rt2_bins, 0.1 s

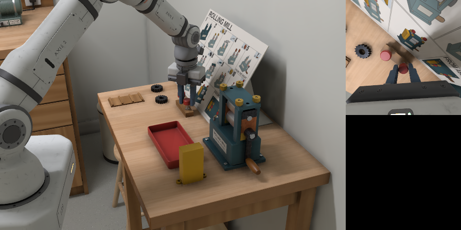R 499 443 900, 1 1 -100, 88 -48 0, 28. Base. Camera 396 -794 1551, 4 87 -49, 100 -6 -3

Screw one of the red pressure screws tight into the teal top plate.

0 128 128 128 128 128 128 255 128 128 128
